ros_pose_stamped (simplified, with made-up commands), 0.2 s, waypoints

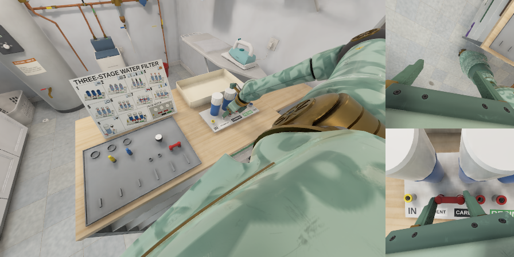R 336 -553 53, 37 -1 -93, -2 -100 1, 58. L 316 467 334, 0 0 -100, 0 -100 0, 110. Base. Head -43 52. Camera 97 -50 576, 44 -42 -79, -69 -73 0
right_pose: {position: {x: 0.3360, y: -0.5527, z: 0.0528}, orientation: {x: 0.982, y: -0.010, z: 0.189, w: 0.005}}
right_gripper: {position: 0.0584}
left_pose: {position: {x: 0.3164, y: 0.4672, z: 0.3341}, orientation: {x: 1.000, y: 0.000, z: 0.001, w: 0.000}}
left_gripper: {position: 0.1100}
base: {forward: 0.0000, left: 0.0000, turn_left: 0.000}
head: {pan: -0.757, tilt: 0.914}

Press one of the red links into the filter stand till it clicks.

right_pose: {position: {x: 0.3374, y: -0.5526, z: 0.0407}, orientation: {x: 0.983, y: -0.010, z: 0.184, w: 0.003}}
right_gripper: {position: 0.0494}
left_pose: {position: {x: 0.3177, y: 0.4664, z: 0.3338}, orientation: {x: 1.000, y: 0.000, z: 0.000, w: 0.000}}
base: {forward: -0.0001, left: 0.0001, turn_left: 0.000}
head: {pan: -0.755, tilt: 0.914}
